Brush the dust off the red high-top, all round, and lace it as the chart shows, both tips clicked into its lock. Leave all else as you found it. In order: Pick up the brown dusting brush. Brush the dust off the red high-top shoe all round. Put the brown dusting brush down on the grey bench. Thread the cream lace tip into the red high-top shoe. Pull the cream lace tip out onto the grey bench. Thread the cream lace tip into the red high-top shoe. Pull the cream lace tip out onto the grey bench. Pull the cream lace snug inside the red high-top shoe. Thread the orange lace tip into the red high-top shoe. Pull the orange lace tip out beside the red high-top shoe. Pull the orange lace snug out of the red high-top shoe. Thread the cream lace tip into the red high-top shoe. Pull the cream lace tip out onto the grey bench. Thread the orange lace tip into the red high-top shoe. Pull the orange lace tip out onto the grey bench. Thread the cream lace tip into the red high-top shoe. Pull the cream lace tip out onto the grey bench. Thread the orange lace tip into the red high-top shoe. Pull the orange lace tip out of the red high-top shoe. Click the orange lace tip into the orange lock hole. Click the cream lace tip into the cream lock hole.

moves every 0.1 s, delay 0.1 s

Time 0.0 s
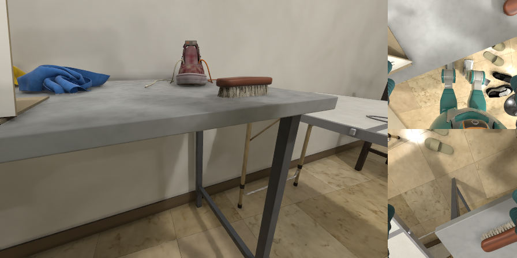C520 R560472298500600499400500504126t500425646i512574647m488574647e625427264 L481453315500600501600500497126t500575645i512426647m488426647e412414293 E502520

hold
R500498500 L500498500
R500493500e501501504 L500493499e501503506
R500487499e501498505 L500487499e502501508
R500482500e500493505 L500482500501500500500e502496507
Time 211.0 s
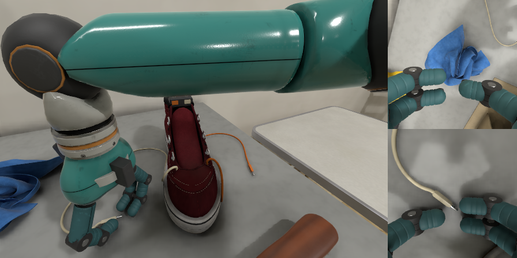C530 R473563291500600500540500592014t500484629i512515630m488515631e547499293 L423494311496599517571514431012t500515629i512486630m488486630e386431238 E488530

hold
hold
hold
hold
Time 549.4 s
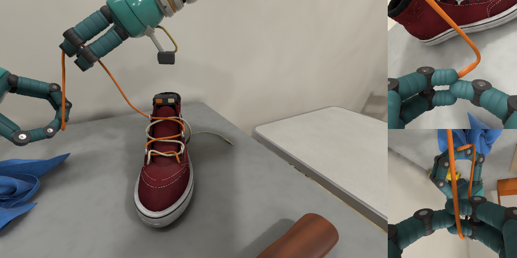C530 R457508321415552492509500400000t500495628i512501630m488501630e577470301 L443533321569565532493550414000t500506629i512497631m488498630e377468237 E488530

hold
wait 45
Lt500501499i500499499m500498500
Lt500508500i500491500m500490501
Lt500513502i500485500m500485501
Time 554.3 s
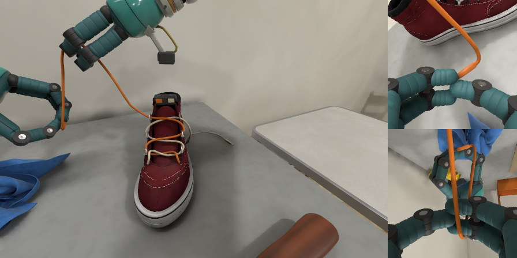C530 R457508321415552492509500400000t500495628i512501630m488501630e577470301 L443533321569565532493550414000t500507629i512497630m488496630e377468237 E488530

Lt500513502i500486501m500486501
Lt500508500i500491500
Lt500503499
hold
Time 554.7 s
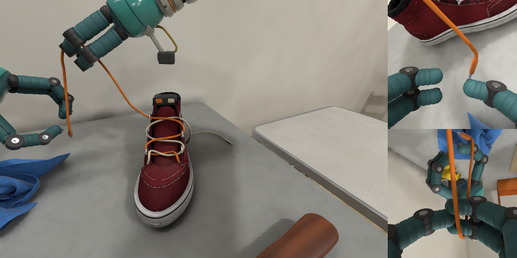C530 R457508321415552492509500400000t500495628i512501630m488501630e577470301 L443533321569565532493550414021t500520630i512482631m488482631e377468237 E488530

hold
hold
hold
hold
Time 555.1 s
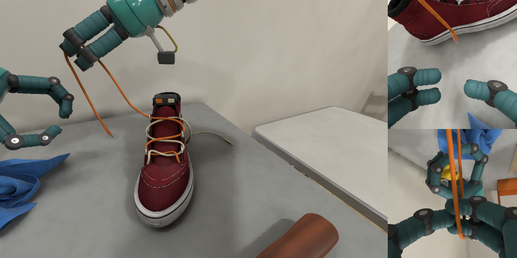C530 R457508321415552492509500400000t500495628i512501630m488501630e577470301 L443533321569565532493550414022t500520629i512481630m488481631e377468237 E488530

hold
hold
hold
L496496498t500499500
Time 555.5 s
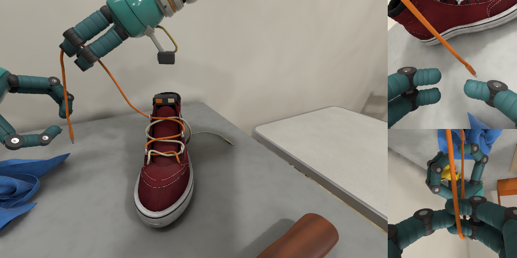C530 R457508321415552492509500400000t500495628i512501630m488501630e577470301 L443533321569565532493550414022t500520629i512481630m488481631e377468237 E488530

L493493496501501501500i500501500m500501500
L492493495505506504500
L494496494511514508500
L500502493520524515500
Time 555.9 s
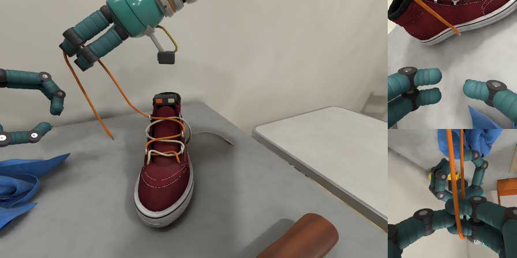C530 R457508321415552492509500400000t500495628i512501630m488501630e577470301 L440531319568566532485554417020t500519629i512482630m488482631e376467236 E488530

L506508494526532521500e502499504
L510511495529537523500e504500508
L511512495528540522500e505502509
L510513494527541522500e505504509
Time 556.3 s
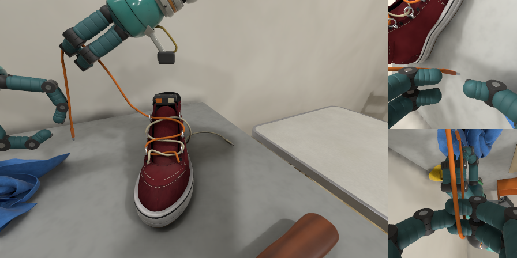C530 R457508321415552492509500400000t500495628i512501630m488501630e577470301 L442535316561575527436566462020t500519629i512482630m488482631e376467236 E488530

L510512494526542521500e506503510
L510512494525543520500e506503511
L510512495523543519500e507503511
L508510496518535515500e506503509
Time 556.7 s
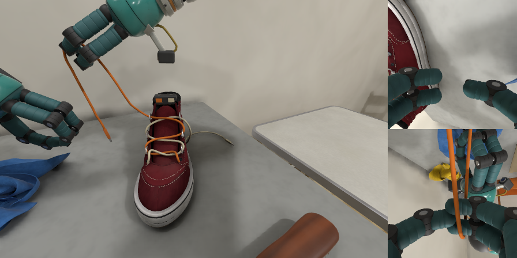C530 R457507321415552492509500400000t500495628i512501630m488501630e577470301 L447540314551583522416543533020t500519629i512482630m488482631e378468240 E488530

L505506497512525511500
L502504498506513506500
R500500500
hold
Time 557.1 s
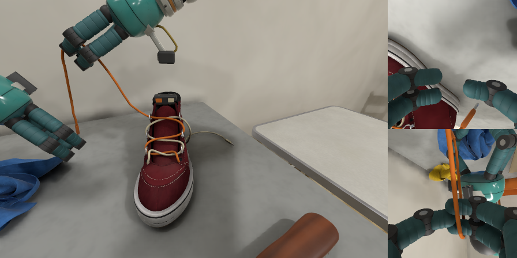C530 R457507321415552492509500400000t500495628i512501630m488501630e577470301 L448543313546587520427525563020t500519629i512482630m488482631e380469243 E488530

hold
hold
hold
hold
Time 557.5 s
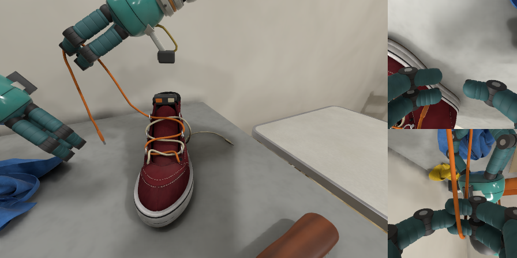C530 R457507321415552492509500400000t500495628i512501630m488501630e577470301 L448543313546587520426525563020t500519629i512482630m488482631e380469243 E488530

hold
hold
hold
hold
